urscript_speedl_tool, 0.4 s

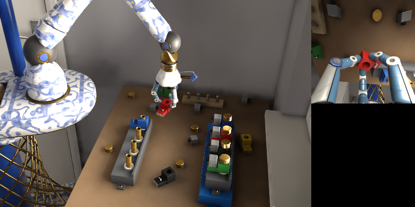R 45 840 1197, -1 100 1, -57 0 -82, 27, tips 0 -15 145, 21 11 145, -23 12 146. Base. Camera 1758, 0 58 82, 100 0 0

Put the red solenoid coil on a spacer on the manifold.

speedl(in_tool([0.008, 0.166, -0.088, -0.02, -0.04, 1.19]), a=5)
rq_move(233)
set_thumb([0.000, 0.000, 0.000])
set_index([0.000, 0.000, 0.000])
set_middle([0.000, 0.000, 0.000])
set_base([0.000, 0.000, 0.000])
